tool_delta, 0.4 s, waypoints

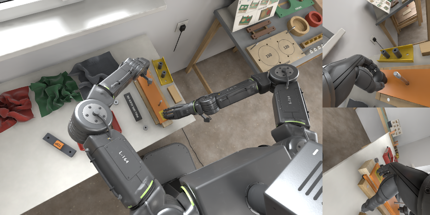R 188 812 209, -22 92 33, -88 -4 -48, 81, tips 13 -10 103, 18 90 104, 3 89 106, -10 90 102, -24 88 86. L 28 774 405, 0 100 0, -40 0 -92, 28, tips 12 -20 105, 18 -60 105, 3 -60 105, -10 -55 102, -23 -56 92. Base. Camera 866, 14 95 27, 99 -15 0

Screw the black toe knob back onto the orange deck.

R503498507504500498492t500501501i507484504m500500500l501500501 L498499502500500500485t502483496i499511497m500505499r500500500l500499500 B500500500
